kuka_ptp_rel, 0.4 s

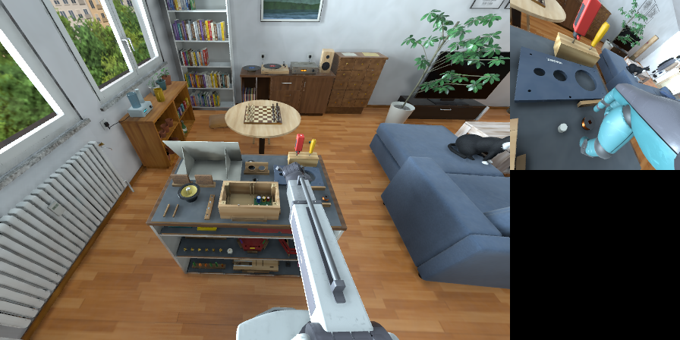R joints -2 82 100 -31 -59 58, 714 -43 118, 1 0 -100, 70 -71 0, 31, tips 15 13 122, 15 82 123, 6 36 87, -9 31 78, -18 32 70. Torso joints 694. Base. Camera 36 173 879, 73 2 -69, 2 -100 0

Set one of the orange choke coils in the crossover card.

PTP_REL {A1 3.45, A2 -3.36, A3 24.5, A4 -1.91, A5 0.82, A6 4.76}
GRIP(31.3)
